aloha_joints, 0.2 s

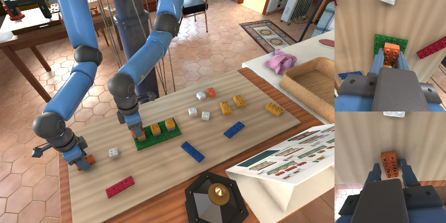R joints 29 8 85 0 -94 -127, 438 -412 833, 0 0 -100, 99 14 0, 48. L joints -49 31 60 0 -90 -44, 431 -190 876, 1 0 -100, -100 5 -1, 30. Torso joints 762. Base. Camera 857 -210 1432, -62 22 -75, 41 91 -7
[-0.860, 0.540, 1.042, -0.005, -1.578, -0.766, 0.32, 0.504, 0.148, 1.489, 0.002, -1.641, -2.211, 0.51, 0.762, 0.000, 0.000, 0.000]

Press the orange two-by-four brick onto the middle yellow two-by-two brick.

[-0.859, 0.541, 1.026, -0.005, -1.564, -0.766, 0.00, 0.503, 0.152, 1.465, 0.002, -1.621, -2.210, 0.09, 0.762, 0.000, 0.000, 0.000]
